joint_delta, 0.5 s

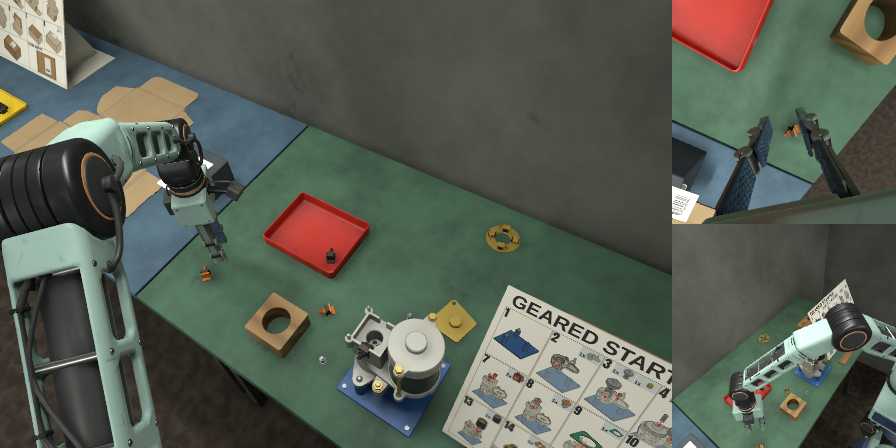R joints -50 51 -6 79 6 51 87, 433 425 942, -1 -1 -100, -70 -71 1, 38. Torso joints 442. Base. Camera 163 -159 1719, 45 42 -79, 58 -81 -10

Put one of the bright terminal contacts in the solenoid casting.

R467540512485494471501500 B500500500
